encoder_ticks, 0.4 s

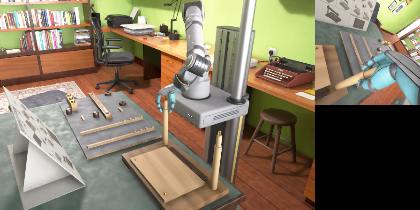R joints -21 16 33 110 -44 77 129, 365 209 190, 0 0 -100, 55 -83 0, 20, tips 12 24 105, 21 57 106, 5 57 105. Torso joints 592. Base. Camera 829 972 620, -44 -79 -42, -87 49 0
1811,2227,2426,3298,1547,2926,3512,20,12,24,105,21,57,106,5,57,105,592,0,0,2048

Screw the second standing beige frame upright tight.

1892,1965,2367,3564,1592,2384,2846,28,12,19,105,21,61,105,5,60,105,592,0,0,2048
